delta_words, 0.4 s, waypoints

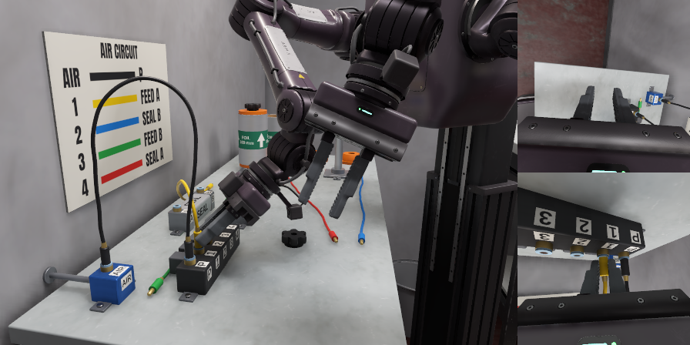R -97 281 641, -73 65 -21, 28 1 -96, 12. L 71 148 435, -42 89 -16, -90 -39 20, 27. Base. Camera 356, 0 26 97, 100 1 0

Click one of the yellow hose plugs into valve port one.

R right 0 open 13 L right 0 B500500500
